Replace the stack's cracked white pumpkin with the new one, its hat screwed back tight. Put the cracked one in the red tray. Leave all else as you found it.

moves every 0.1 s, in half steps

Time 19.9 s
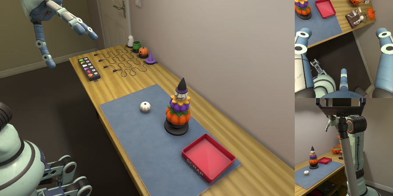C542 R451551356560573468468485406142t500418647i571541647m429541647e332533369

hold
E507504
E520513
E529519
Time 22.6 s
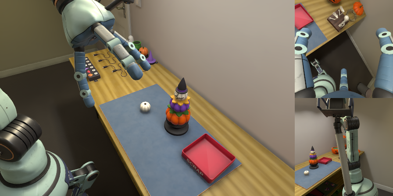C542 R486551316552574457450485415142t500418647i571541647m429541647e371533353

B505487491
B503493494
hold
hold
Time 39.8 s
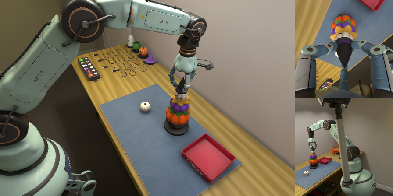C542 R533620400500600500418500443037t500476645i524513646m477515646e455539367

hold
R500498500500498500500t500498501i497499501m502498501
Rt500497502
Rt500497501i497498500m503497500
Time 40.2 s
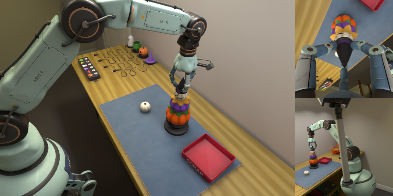C542 R533619400500600500418500442036t500473646i522513647m477514647e455539367

R500500500500498500500i496497500m501499500
Rt500501500i499499500m502499500
R500500500500490500500t500507498i492495497m509495497
R500500500500452500500t500513495i485491492m516491492
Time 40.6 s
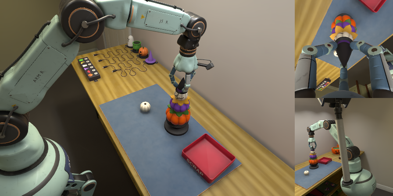C542 R533619400499600500423500436033t500476646i520512647m478512647e455539367

R500500500500412500500t500515494i481489489m520489489
R500500500500394500500t500513495m519490490
R500500500500392500500
R500498500500390500500m519491491
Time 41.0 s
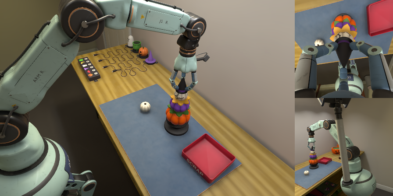C542 R533620400500600500492500400031t500477645i519512646m479511646e455539367

R500498500500390500500i482489491
R502500500500388500500m519492491
R502500500500390500500
R502498500500390500500
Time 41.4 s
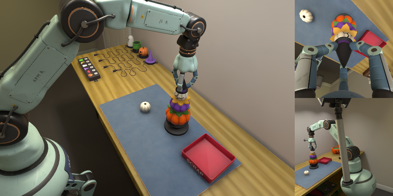C542 R533620400500600500569500427031t500476646i519511646m479511646e455539367

R502498500498390500500
R502500500498390500500
R502500500500390500500
R502500500500390500500
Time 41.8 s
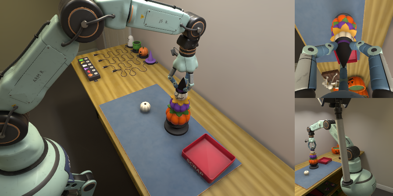C542 R533619400500600500600500503031t500476646i520511646m479511646e455539367

R502500500500392500500
R502500500500390500500
R502500500500390500500m520493491
R502500500500390500500
